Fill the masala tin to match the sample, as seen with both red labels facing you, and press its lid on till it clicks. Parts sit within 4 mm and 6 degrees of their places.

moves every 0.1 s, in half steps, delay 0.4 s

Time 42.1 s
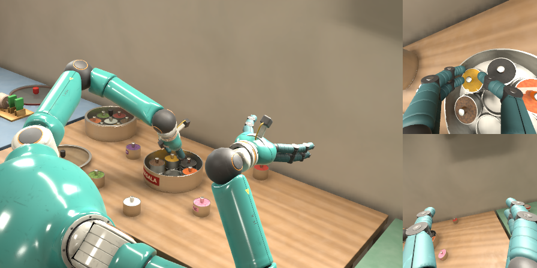C525 R554632540557506582579523443126t500425646i512574647m488574647e538692458 L493714676514575565566542438023t500524646i512484647m488483646e418647662

L598494492505528496500e550506485
L598498492503528495500e551508483
L595506492505528496500
L595510492506528494500
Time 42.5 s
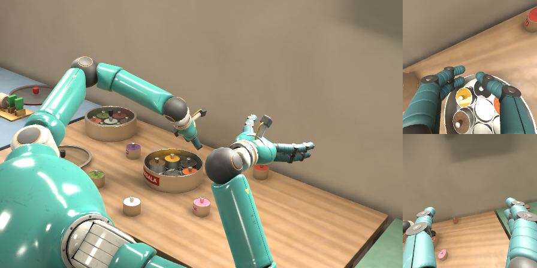C525 R554632540557506582579523443126t500425646i512574647m488574647e538692458 L510704675527572564555543428019t500519646i512483647m488483646e424644659

L597514493506528494500
L597516493503528495500
L594520494503528495500
L590522493505526496500
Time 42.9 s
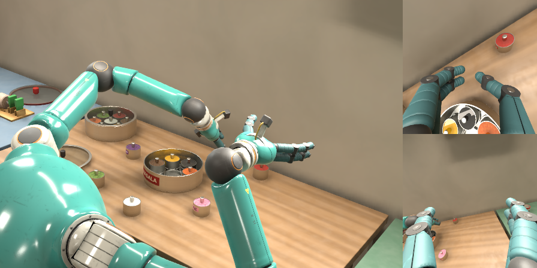C525 R554632540557506582579522443126t500425646i512574647m488574647e538692458 L532704673541570559540544420019t500518646i512483647m488483646e436646655

L570524495502516497500
L550524496502508497500
L524518499
L507512500
